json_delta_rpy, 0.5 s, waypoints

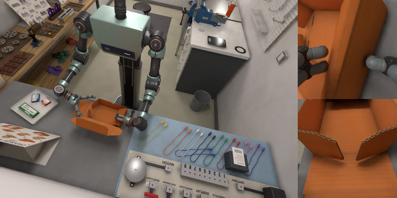R 399 -147 900, 2 88 -47, 100 -2 0, 126, tips 0 -91 135, 12 93 134, -12 92 135. L 410 109 894, -29 -70 -65, -20 71 -67, 48, tips 0 33 129, 12 -32 131, -12 -32 131. Base. Camera 863 344 1914, -56 -7 -83, -27 96 10

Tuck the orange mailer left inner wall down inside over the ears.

{"right": {"position": {"x": 0.4, "y": 50.3, "z": -31.1}, "rotation": {"roll": -0.2, "pitch": 0.0, "yaw": 0.0}, "thumb": {"thumb_x": 0.0, "thumb_y": 3.8, "thumb_z": 2.2}, "index": {"index_x": 0.0, "index_y": -4.5, "index_z": 2.9}, "middle": {"middle_x": 0.0, "middle_y": -3.6, "middle_z": 2.6}}, "left": {"position": {"x": -0.2, "y": 0.7, "z": -1.0}, "rotation": {"roll": 0.5, "pitch": -1.3, "yaw": 0.0}, "thumb": {"thumb_x": 0.0, "thumb_y": 0.1, "thumb_z": 1.0}, "index": {"index_x": 0.0, "index_y": 2.7, "index_z": 0.0}, "middle": {"middle_x": 0.0, "middle_y": 1.2, "middle_z": -0.4}}, "base": {"forward": 0.0, "left": 0.1, "turn_left": 0.0}}
